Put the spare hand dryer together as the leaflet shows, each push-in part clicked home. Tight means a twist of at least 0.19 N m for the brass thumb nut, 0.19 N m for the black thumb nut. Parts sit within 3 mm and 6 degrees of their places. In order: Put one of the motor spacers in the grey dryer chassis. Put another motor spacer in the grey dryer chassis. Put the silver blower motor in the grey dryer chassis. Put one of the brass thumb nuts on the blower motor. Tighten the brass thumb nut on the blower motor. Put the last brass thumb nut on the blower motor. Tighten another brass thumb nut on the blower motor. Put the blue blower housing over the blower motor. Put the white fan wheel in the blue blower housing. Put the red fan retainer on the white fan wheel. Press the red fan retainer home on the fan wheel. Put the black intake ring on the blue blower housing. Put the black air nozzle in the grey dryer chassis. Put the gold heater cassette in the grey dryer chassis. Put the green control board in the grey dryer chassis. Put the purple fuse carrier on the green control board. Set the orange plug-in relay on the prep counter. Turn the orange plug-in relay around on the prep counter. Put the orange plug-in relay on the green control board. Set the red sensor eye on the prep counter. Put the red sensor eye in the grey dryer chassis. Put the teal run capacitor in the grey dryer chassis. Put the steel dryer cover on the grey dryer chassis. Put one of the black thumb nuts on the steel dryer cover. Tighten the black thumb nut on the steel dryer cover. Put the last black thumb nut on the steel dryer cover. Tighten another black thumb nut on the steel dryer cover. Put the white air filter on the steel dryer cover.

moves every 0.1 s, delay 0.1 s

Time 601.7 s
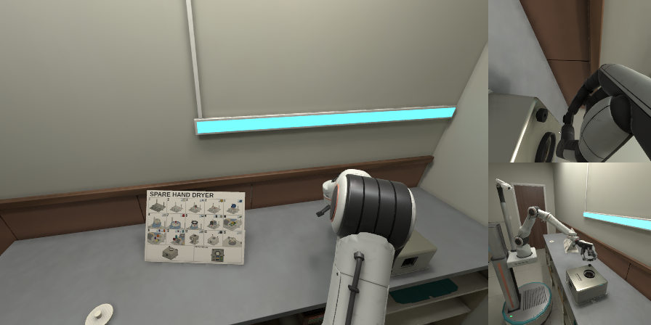C528 R630649426577564498509493599010t524543655i525586657m509564590r486561580l469559573e549555310

hold
R499498499
R498498499
Rm500500501r500499501l500499501
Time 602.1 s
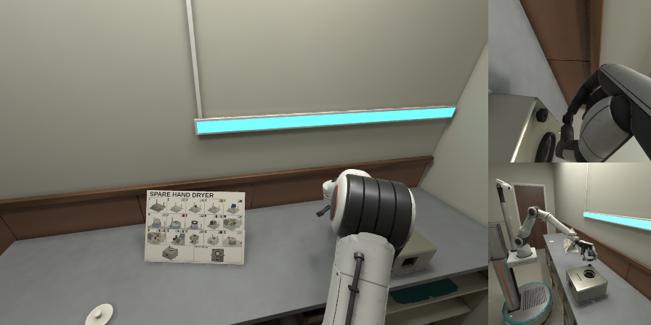C528 R630649426577564498509493599009t524543655i525586657m509563593r486560583l470558575e548555310

hold
hold
B500496500
B499486500
